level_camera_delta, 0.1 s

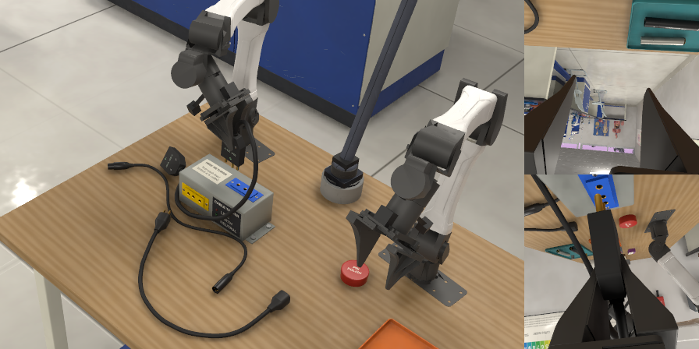R 1 1044 1389, 54 67 -50, 68 0 74, 18. L 267 1029 1006, -49 75 -44, 62 -6 -79, 69. Camera 1234, 4 63 78, 100 -6 0

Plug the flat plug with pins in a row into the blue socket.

R504503498500500500490 L500500500
